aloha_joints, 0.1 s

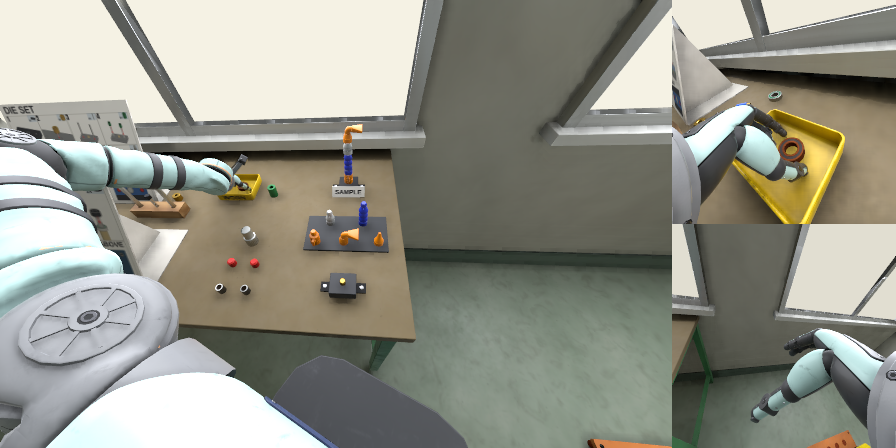R joints 127 119 -78 125 -95 88 -142, 378 -311 386, 12 45 -88, 97 -26 0, 81, tips 13 -10 103, 18 89 104, 3 90 105. L joints 72 97 -101 96 47 -49 164, 490 601 16, 50 -6 -86, -13 -99 0, 31, tips 14 -10 105, 13 -69 106, 5 -37 60. Torso joints 227. Base. Head 27 44. Camera 139 38 495, 54 33 -78, 45 -89 -7
[1.250, 1.695, -1.767, 1.676, 0.826, -0.859, 2.865, 0.38, 0.014, -0.010, 0.105, 0.013, -0.069, 0.106, 0.005, -0.037, 0.060, 2.218, 2.074, -1.358, 2.184, -1.666, 1.533, -2.484, 1.00, 0.013, -0.010, 0.103, 0.018, 0.089, 0.104, 0.003, 0.090, 0.105, 0.227, 0.000, 0.000, 0.000, 0.471, 0.764]

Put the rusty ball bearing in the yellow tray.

[1.251, 1.695, -1.767, 1.677, 0.825, -0.861, 2.866, 0.37, 0.012, -0.010, 0.105, 0.013, -0.067, 0.106, 0.005, -0.037, 0.062, 2.218, 2.074, -1.358, 2.184, -1.666, 1.534, -2.484, 1.00, 0.013, -0.010, 0.103, 0.018, 0.089, 0.104, 0.003, 0.090, 0.105, 0.227, 0.000, 0.000, 0.000, 0.470, 0.764]
